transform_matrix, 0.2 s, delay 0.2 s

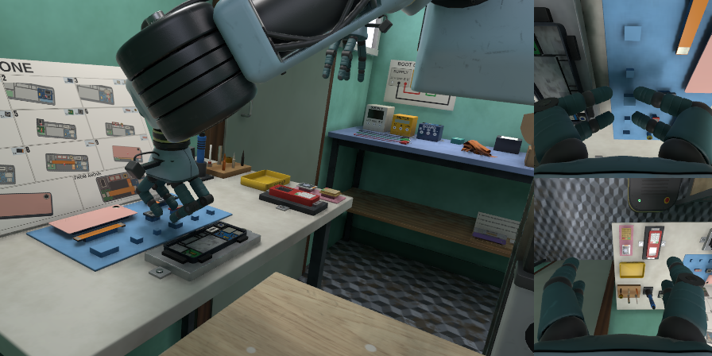R 355 -270 1122, 0 0 -100, 0 100 0, 112, tips 19 -66 131, 19 66 131, -19 66 131, -19 -66 131. L 456 171 846, -1 -9 -100, 100 0 -1, 22, tips 18 19 110, 19 -19 109, -19 -19 109, -19 19 109. Base. Camera -9 659 1119, 49 -83 -26, -84 -53 11
right matrix: -1.000 0.000 -0.002 0.355 0.000 1.000 0.000 -0.270 0.002 0.000 -1.000 1.122; gripper: 0.112; thumb: 0.019 -0.066 0.131; index: 0.019 0.066 0.131; middle: -0.019 0.066 0.131; ring: -0.019 -0.066 0.131
left matrix: -0.004 1.000 -0.010 0.456 0.996 0.003 -0.092 0.171 -0.092 -0.010 -0.996 0.846; gripper: 0.022; thumb: 0.018 0.019 0.110; index: 0.019 -0.019 0.109; middle: -0.019 -0.019 0.109; ring: -0.019 0.019 0.109
base: 0.000 0.000 0.000

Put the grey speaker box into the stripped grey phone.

right matrix: -1.000 0.000 -0.002 0.355 0.000 1.000 0.002 -0.271 0.002 0.002 -1.000 1.122
left matrix: -0.003 1.000 0.001 0.517 0.994 0.003 -0.107 0.141 -0.107 0.001 -0.994 0.842; thumb: 0.018 0.019 0.109
